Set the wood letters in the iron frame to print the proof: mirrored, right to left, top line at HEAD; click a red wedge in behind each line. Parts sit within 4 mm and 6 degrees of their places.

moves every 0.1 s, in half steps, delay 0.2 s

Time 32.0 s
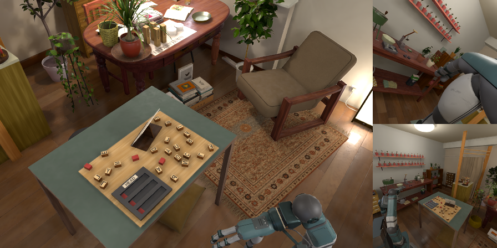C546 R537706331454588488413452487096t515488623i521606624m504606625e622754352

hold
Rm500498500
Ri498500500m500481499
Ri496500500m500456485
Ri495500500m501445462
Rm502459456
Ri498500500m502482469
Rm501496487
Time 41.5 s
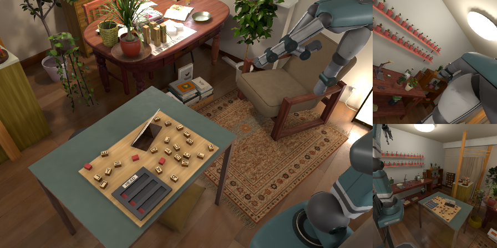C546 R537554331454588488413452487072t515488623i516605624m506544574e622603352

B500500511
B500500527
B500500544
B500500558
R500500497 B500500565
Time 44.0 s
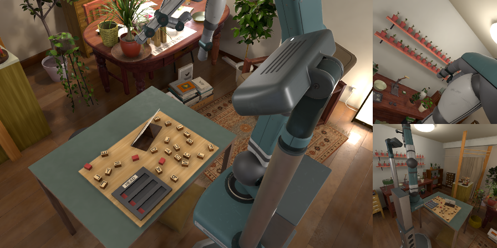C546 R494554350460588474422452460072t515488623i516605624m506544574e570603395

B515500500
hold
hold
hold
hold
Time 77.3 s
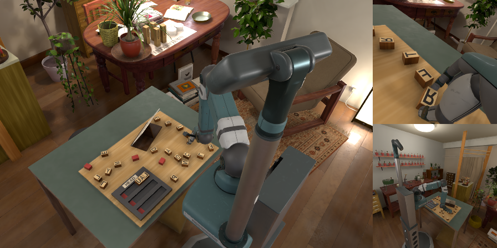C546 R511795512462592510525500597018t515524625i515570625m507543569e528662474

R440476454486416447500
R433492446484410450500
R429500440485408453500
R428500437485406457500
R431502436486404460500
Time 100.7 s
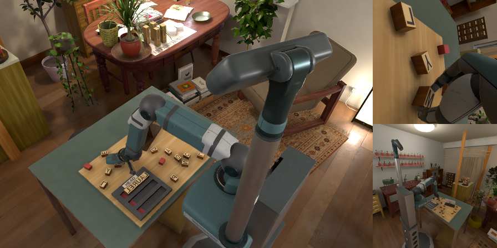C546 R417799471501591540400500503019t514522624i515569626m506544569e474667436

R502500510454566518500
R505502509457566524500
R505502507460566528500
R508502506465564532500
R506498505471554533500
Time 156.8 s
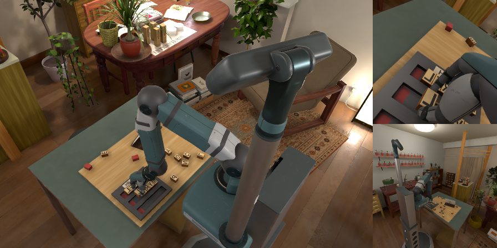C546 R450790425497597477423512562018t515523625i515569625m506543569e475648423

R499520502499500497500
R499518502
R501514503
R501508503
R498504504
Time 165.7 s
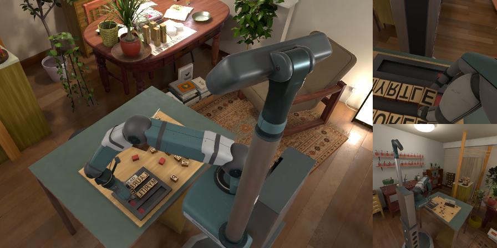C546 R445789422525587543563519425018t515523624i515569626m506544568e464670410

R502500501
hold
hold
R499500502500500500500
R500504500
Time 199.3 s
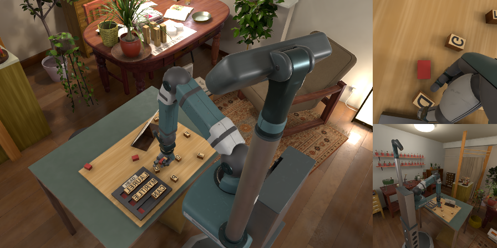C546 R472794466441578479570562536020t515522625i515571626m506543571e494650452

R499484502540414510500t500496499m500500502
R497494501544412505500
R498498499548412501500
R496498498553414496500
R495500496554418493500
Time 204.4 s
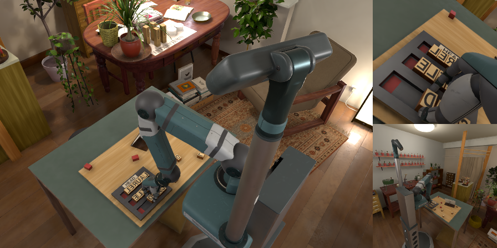C546 R465796422498598479422512561018t514523624i516569626m506543568e473656425

R506504501505500509500
hold
hold
hold
Rt500502500i500498500
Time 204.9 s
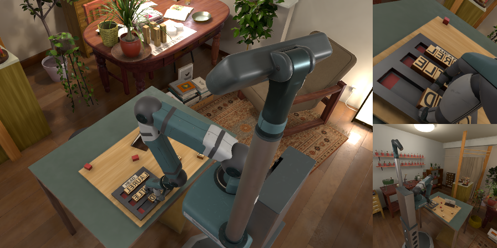C546 R466798422489598483422501562018t514523624i516569626m506543568e471663427

R501500498499502502500t501500500i500499500
Rt500498500i500502500
R502496501t500496500i500504500
R505472504500502500500
R513450515498508499500t500501500i500501500m500500501
R537452542495524497500m500500503
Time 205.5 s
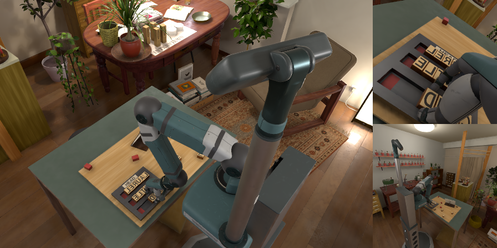C546 R466797422488598483422501563022t514520624i516571626m506543568e471663427

R565470569491540496500t501503500m500500504
R582488588488552497500m500500504
R589498596488558497500
R593500598488560497500m500500502
R595500598488560497500
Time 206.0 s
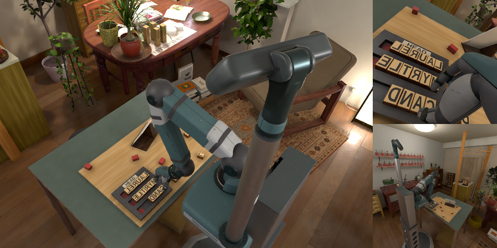C546 R478788434485597481442507581021t515522624i516572626m506543572e483652440

R597500599487562498500
R598502600489560499500
R598502600489558499500
R598502600488556501500
R598502598490552502500
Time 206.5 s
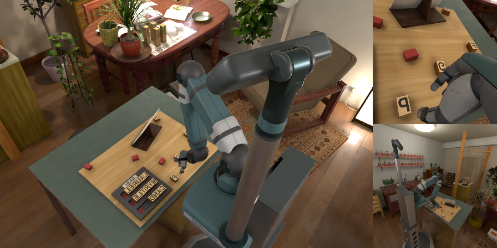C546 R501788459475595481493518598021t515522624i516572626m506543574e509648461

R596504592490548502500
R577512575492538503500
R555518553495524502500
R531514528498512499500
R515506510
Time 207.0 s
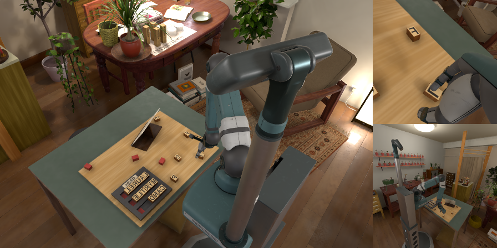C546 R523789483465592485536528589021t515522624i516572626m506543574e534645468

hold
hold
hold
hold
R498516504
R495534506500498500500t500504500i499494499
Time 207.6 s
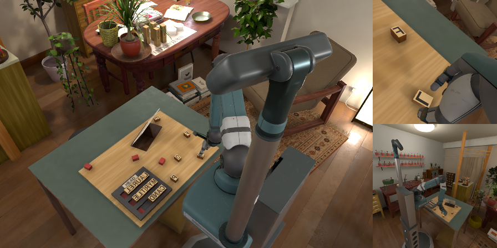C546 R527791486464592486540529587021t515522624i516572626m506543574e538647470

R492540507
R496534505500498500500t500504500i500494500
R497520501t500504500i500496500
R499508502t500504500i500496500
Rt500504500i500495500
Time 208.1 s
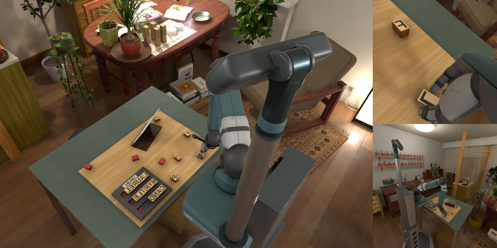C546 R526799488464592485539529587014t515526624i515567625m506543574e536654473

Rt500501500i500498500
Rt500503499i501497499m500500498
Rt500506499i501495499m500500497
R501494498m500500497
R499470497498498499500t500505499m500500497
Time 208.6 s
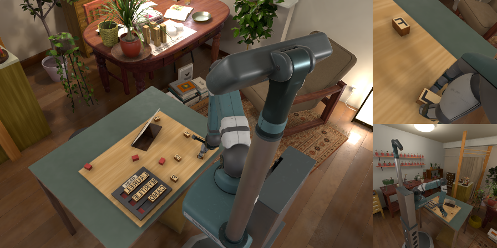C546 R526799488464592485539529587011t515528625i515564626m506543574e536655473

R495446497497492496500m500500497
R480446491491462487500
R465460481483430474500
R455478474479410470500
R450492470478402472500
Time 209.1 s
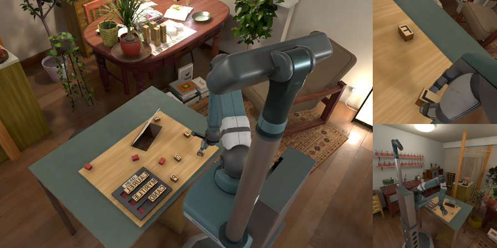C546 R525791486471593479530530591009t515529624i516564626m506543569e535646469

R449500467476400475500
R450502465477398478500
R451502463478398481500
R452502462476398484500
R455504461476398486500
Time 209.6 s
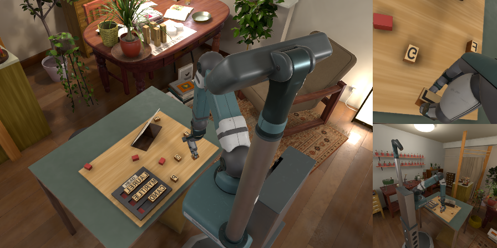C546 R515788478525587458460549577009t515529624i516564626m507543569e523642463

R457504460475398488500
R462506460473400492500
R467512462474406494500
R477526469479428497500
R486538482487454498500
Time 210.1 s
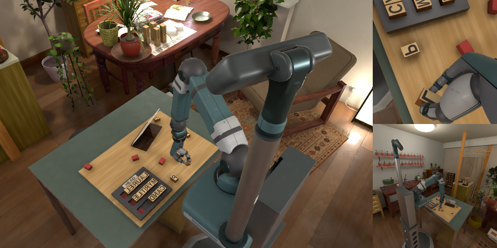C546 R505789468565575485425566504009t515529624i516564626m507543569e506646458

R496544494494478499500
R503540499
R502524501500500500500
R502508501
hold
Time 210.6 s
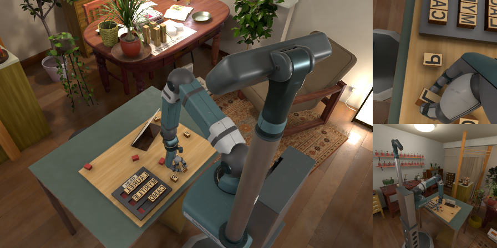C546 R501798464568573502431565468009t515529624i516564626m507543569e498656458

R502500501
hold
hold
R500500500500498500500t501502499i500497499
R500498500t500499500i500499500
Rt500498500i500502500
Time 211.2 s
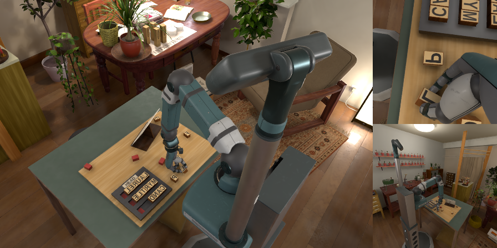C546 R501799464568573502431565468009t515529624i516564626m507543569e498657458

R500496500t500496500i500505500
R500496500t500494500i500508500m500500501
R500490500t500496500i500506500m500500502
R500468500502504501500t500499500i500503500
R502448501509514504500t500496500i500504499m500500502
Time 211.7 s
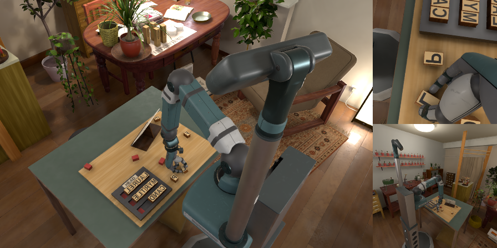C546 R501798464568573503431565468016t515525624i515568626m507543569e498656458

R505452503523542511500t500494500i500506499m500500502
R509468504535570519500t500494500m500500503
R513484506541584526500
R515492505540586532500m500500502
R516496503537586538500
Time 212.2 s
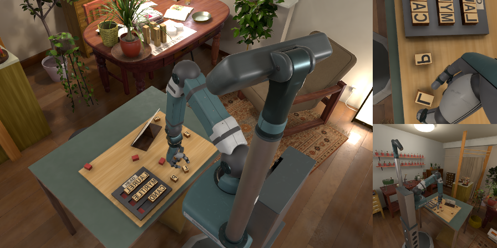C546 R502789464562578496422562500026t515518624i515576625m507543572e503644455

R517496501533584542500
R517500501530582548500
R517506501529578551500
R515516501523560544500
R512524499516538532500
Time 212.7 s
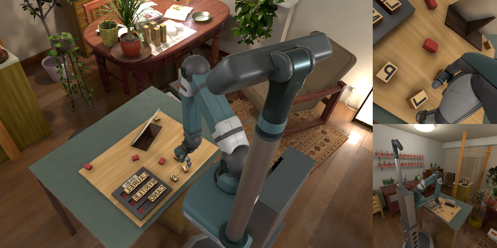C546 R504788465522597489437523574028t515517624i515577625m506543574e510642458

R507520499507518517500
R502508501502506505500
hold
hold
R500514504502494496500
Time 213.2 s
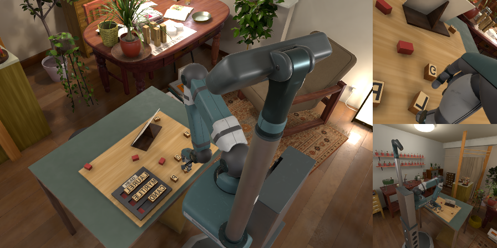C546 R506792465495600498462500592028t515517624i515577625m506543574e511656466

R499528506503492495500t500505500i499496500
R496530503502492496500
R494526499t500505500
R496516498t500504500i500496500
Rt500504500
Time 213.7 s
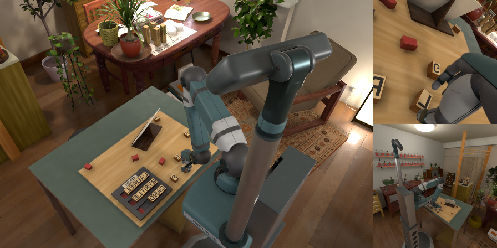C546 R505796466498600499458500591024t515520624i515574625m506543574e510660467

Rt500504500i500496500
R500500500t500504500i500496500
Rt500501500i501498500
Rt500502499i501497499m500500497
R502500501499504502500t501504499i501496499
R504502502495524515500t500505499m500500497
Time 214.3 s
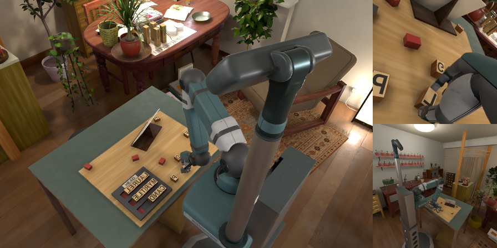C546 R505798466498600499457500590018t515524625i515571625m507543574e509662467

R506504501490546531500m500500497
R507504499490554540500
R509504500494554541500
R510504498498550541500
R508500497501540536500
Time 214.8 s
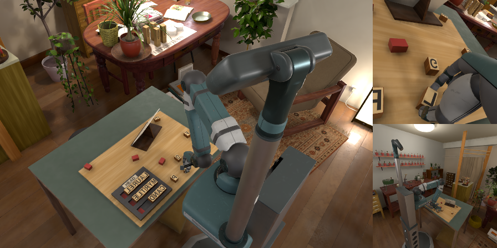C546 R505799466478598497484500599017t515524624i515570625m507543569e511666469

R502474501503508508500
R492448498501476480500
R472446475498460472500
R451460450498454477500t502504500m500501499
R430478429496452485500
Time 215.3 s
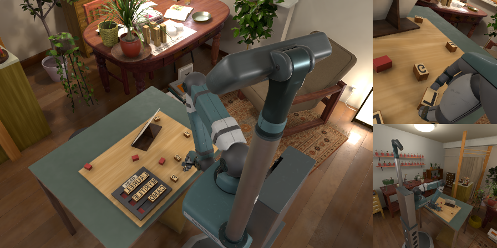C546 R505794466464593501502499600017t515524624i515571625m507543569e512666470

R420492417495454491500
R416498411494456495500
R413500408493456497500
R412500407495454496500
R412500405495454496500
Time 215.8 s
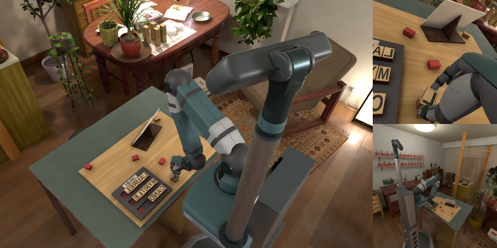C546 R489788447479597486460505592018t516524625i515571625m507544568e493654453

R412502405495458496500
R415504409495460496500
R433510426497470496500
R456516448496480498500
R476512471498490499500
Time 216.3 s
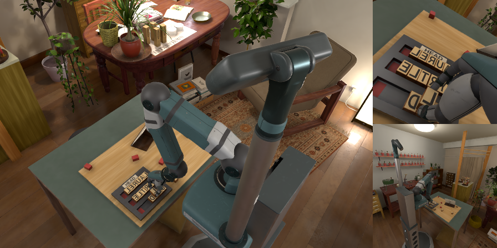C546 R467789423492597477428510569018t516524625i515571625m507544568e476649427

hold
hold
hold
R502510501499502502500
R504520502499504502500
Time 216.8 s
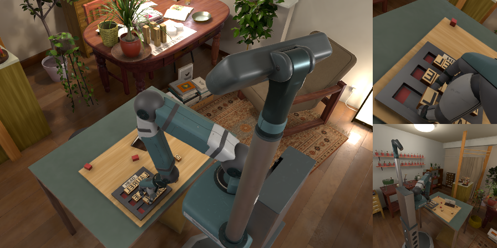C546 R462791416495597475422512562018t516524625i515571625m507544568e473650420

R504520502
R504518502
R502512501
R499508502t499504499
R496504503
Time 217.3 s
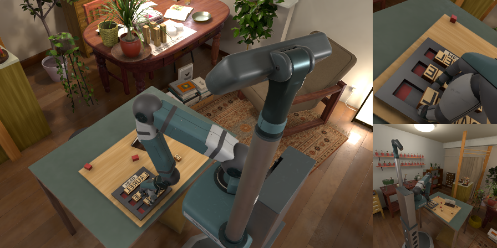C546 R462795416494597475423512563018t516524625i515571625m507544568e471655421

R496504505500502500500
R500506504501502507500
R505510503505502513500
R509510500506500516500
R509506500506500516500
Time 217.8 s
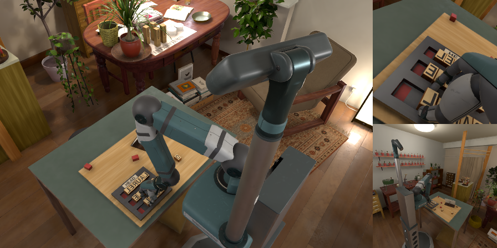C546 R462796417492597475424510564018t515524625i516570625m507544568e470658422

hold
hold
hold
R500500500499500502500t501504499i500498500
R500500500499502502500t500501500i500499500
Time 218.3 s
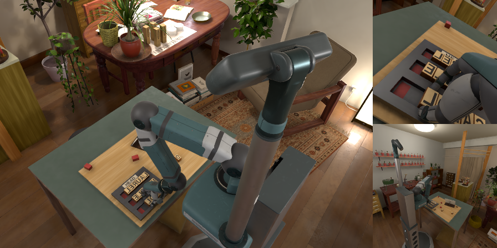C546 R463798417482596479423500564018t515524624i515570625m507544568e469665423

Rt500499500i500501500
R502496501t500496500i500503500
R502478501t500497500
R500460500i500501500
R501456498t500498500m500500503
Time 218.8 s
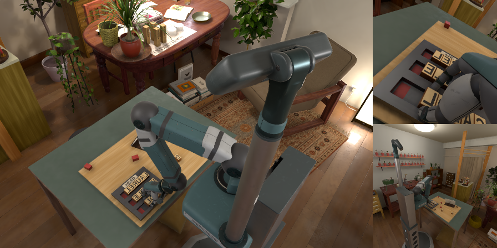C546 R463797417482596479424500565020t515523625i515572625m507544568e469665423

R501462498m500499504
R500478500m500499505
R500492500i500501500
hold
hold
